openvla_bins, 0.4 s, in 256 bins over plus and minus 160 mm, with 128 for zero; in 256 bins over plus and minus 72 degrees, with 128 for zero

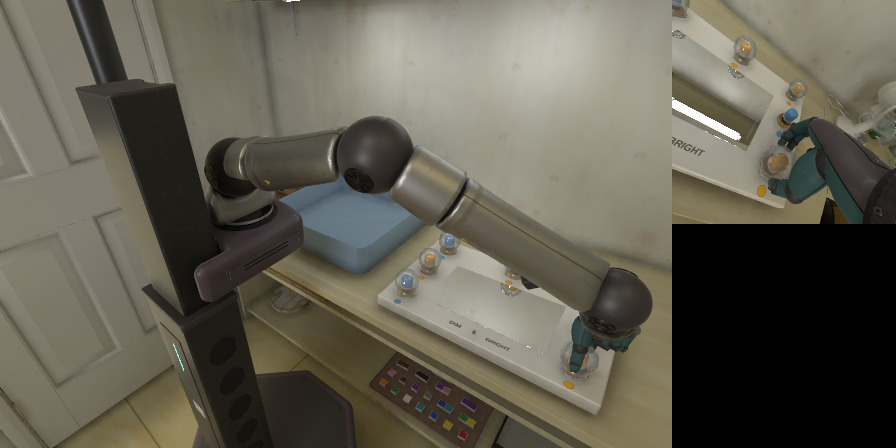R 430 227 630, 5 87 49, 72 -37 58, 47, tips 14 14 124, 24 76 125, 6 77 125, -10 43 56, -22 42 51. Base. Camera 606, -5 -87 -49

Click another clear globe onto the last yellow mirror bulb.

127 119 123 128 128 127 174 127 100 131 129 146 130 128 146 131 128 128 130 128 127 129 128 128 128
